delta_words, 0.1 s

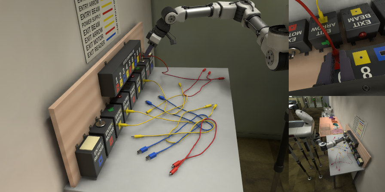R -22 433 1277, -53 84 12, -23 0 -97, 11. Base. Camera 643, -4 47 88, 100 8 0

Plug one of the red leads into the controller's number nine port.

R left 2 tipaway 0 close 11 B500500500
